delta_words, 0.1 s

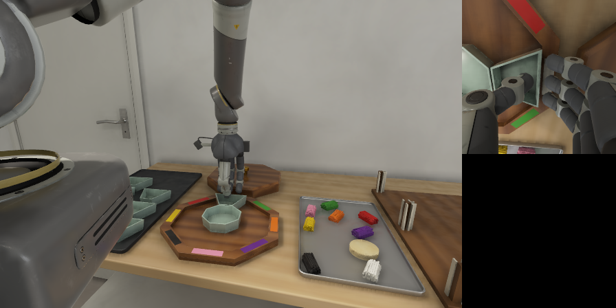R -14 316 732, -1 100 -1, 20 1 98, 14, tips 0 -20 176, 30 17 178, 0 18 178, -30 17 178. Base. Camera 1193, -1 27 96, 100 2 0

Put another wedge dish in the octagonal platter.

R left 40 up 18 away 10 tipaway 0 open 1t500500500i500500500m500500500r500500500 B500500500
